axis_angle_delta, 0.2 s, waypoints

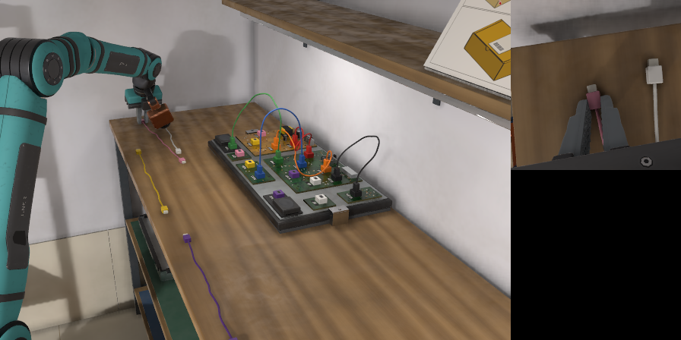R 795 513 16, 12 39 -91, 96 -29 0, 13. Base. Camera -136 -1011 616, 63 66 -41, 72 -69 -1

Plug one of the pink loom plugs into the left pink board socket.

position: 0.3 -0.8 1.7; rotation: -0.12 -0.93 0.34 2.2; gripper: 0.0
base: 0.0 0.0 0.0
